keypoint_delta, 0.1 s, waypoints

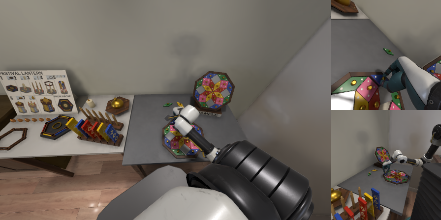R 82 600 426, -1 100 3, -24 -4 97, 2, tips 15 33 124, 16 56 126, 6 45 63, -10 42 56, -22 42 51. Base. Camera 1435, 2 76 65, 100 -2 0

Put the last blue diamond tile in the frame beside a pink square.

R500504499499500505501501497t501511497i502490497m500500500r500499501l500500500 B500499500
